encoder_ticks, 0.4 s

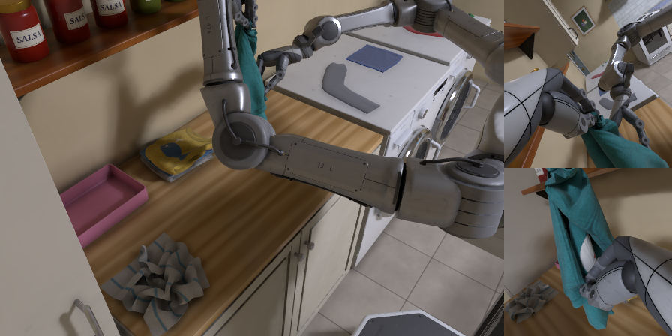R joints 83 52 -78 89 -64 24 -148, 657 46 310, -21 72 -66, 93 35 8, 0, tips 19 49 131, 18 62 135, 6 58 135, -11 55 132. L joints 82 37 -18 75 106 -92 -28, 692 74 494, 1 -34 -94, -3 94 -35, 0, tips 19 -53 131, 27 -62 137, 6 -60 136, -11 -52 131. Torso joints 768. Base. Camera 65 828 915, 47 -58 -67, -78 -63 0
2989,2642,1158,3061,1325,2322,366,0,19,49,131,18,62,135,6,58,135,-11,55,132,2984,2474,1840,2897,3252,1002,1735,0,19,-53,131,27,-62,137,6,-60,136,-11,-52,131,768,0,0,2048

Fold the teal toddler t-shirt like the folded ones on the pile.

2992,2662,1158,3069,1316,2326,362,0,22,78,115,21,40,125,6,48,130,-11,55,132,2970,2487,1836,2941,3231,1031,1784,0,22,-80,115,20,-36,124,6,-47,129,-11,-53,131,768,0,0,2048
